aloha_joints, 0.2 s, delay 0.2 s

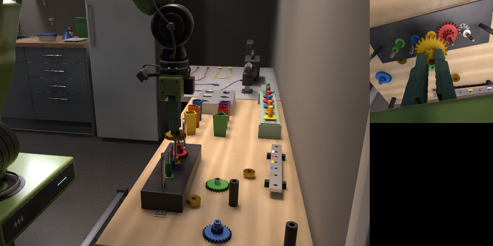R joints -8 12 134 0 34 6, 545 66 130, 0 0 -100, -3 100 0, 12. Torso joints 544. Base. Camera 718 -699 426, -18 93 -33, 98 19 0
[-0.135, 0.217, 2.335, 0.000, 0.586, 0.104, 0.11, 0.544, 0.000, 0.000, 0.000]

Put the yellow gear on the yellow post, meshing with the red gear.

[-0.135, 0.221, 2.338, 0.000, 0.579, 0.140, 0.00, 0.544, 0.000, 0.000, 0.000]
